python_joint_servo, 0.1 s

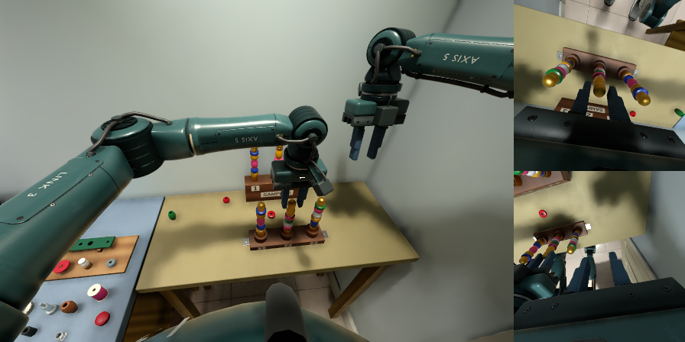R joints 112 30 -108 74 -65 99 28, 510 -199 1062, -20 -4 -98, 21 -98 0, 33. L joints 86 6 -87 85 -94 92 -89, 440 -46 951, 0 0 -100, -21 98 0, 29. Torso joints 393. Base. Camera 113 9 1330, 75 8 -65, 11 -99 0
right.servo_j([1.950, 0.529, -1.892, 1.285, -1.127, 1.733, 0.491])
right.gripper.move(0.033)
left.servo_j([1.502, 0.110, -1.517, 1.479, -1.642, 1.613, -1.561])
left.gripper.move(0.029)
torso.move(0.393)
base.move(0.000, 0.000, 0.000)

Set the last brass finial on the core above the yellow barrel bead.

left.servo_j([1.501, 0.110, -1.518, 1.479, -1.642, 1.612, -1.562])
left.gripper.move(0.034)
